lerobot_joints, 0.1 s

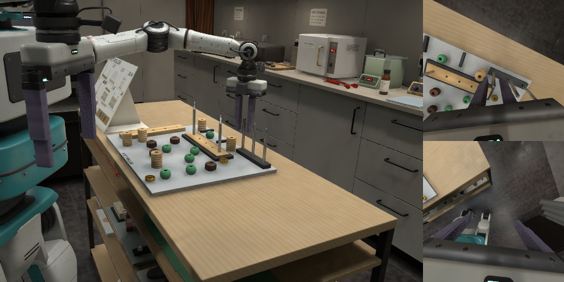R joints 129 52 -96 123 -56 97 -108, 318 -195 274, 0 0 -100, 0 -100 0, 128. L joints 107 52 -124 50 -69 82 -116, 544 526 110, 0 0 -100, 94 -34 0, 30. Torso joints 388. Base. Camera 655 -749 493, -16 93 -32, 98 18 3
{"right_j1.pos": 129.4, "right_j2.pos": 51.7, "right_j3.pos": -96.3, "right_j4.pos": 123.1, "right_j5.pos": -56.1, "right_j6.pos": 97.3, "right_j7.pos": -107.6, "right_grip.pos": 100, "left_j1.pos": 107.4, "left_j2.pos": 51.5, "left_j3.pos": -124.0, "left_j4.pos": 49.7, "left_j5.pos": -68.7, "left_j6.pos": 82.1, "left_j7.pos": -116.2, "left_grip.pos": 24, "t1.pos": 388.2, "forward.pos": 0.0, "left.pos": 0.0, "turn_left.pos": 0.0}

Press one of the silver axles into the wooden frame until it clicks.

{"right_j1.pos": 129.4, "right_j2.pos": 51.6, "right_j3.pos": -96.3, "right_j4.pos": 123.1, "right_j5.pos": -56.1, "right_j6.pos": 97.3, "right_j7.pos": -107.7, "right_grip.pos": 100, "left_j1.pos": 107.4, "left_j2.pos": 51.5, "left_j3.pos": -124.0, "left_j4.pos": 49.7, "left_j5.pos": -68.8, "left_j6.pos": 82.1, "left_j7.pos": -116.0, "left_grip.pos": 24, "t1.pos": 388.2, "forward.pos": -0.1, "left.pos": 0.0, "turn_left.pos": 0.0}
